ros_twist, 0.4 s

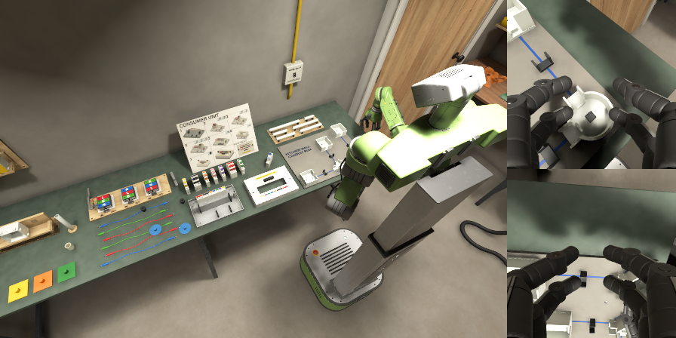R 472 -304 981, 0 0 -100, -100 -7 0, 24, tips 18 -20 146, 18 20 146, -18 21 147, -18 -20 147. L 372 -219 926, 50 -50 -71, -70 -71 0, 41, tips 18 29 146, 18 -28 146, -18 -28 146, -18 28 146. Base. Camera -296 799 2161, 54 -25 -80, -43 -90 -1

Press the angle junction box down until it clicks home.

right_twist: {linear: {x: 0.000, y: 0.000, z: 0.000}, angular: {x: 0.00, y: 0.00, z: 0.00}}
right_gripper: {position: 0.024}
right_thumb: {thumb_x: 0.000, thumb_y: 0.000, thumb_z: 0.000}
right_index: {index_x: 0.000, index_y: 0.000, index_z: 0.000}
right_middle: {middle_x: 0.000, middle_y: 0.000, middle_z: 0.000}
right_ring: {ring_x: 0.000, ring_y: 0.000, ring_z: 0.000}
left_twist: {linear: {x: 0.003, y: -0.003, z: -0.023}, angular: {x: 0.00, y: 0.00, z: 0.00}}
left_gripper: {position: 0.043}
left_thumb: {thumb_x: 0.000, thumb_y: 0.014, thumb_z: 0.006}
left_index: {index_x: 0.000, index_y: -0.030, index_z: 0.009}
left_middle: {middle_x: 0.000, middle_y: -0.027, middle_z: 0.008}
left_ring: {ring_x: 0.000, ring_y: 0.027, ring_z: 0.008}
cmd_vel: {linear: {x: 0.000, y: 0.000}, angular: {z: 0.000}}
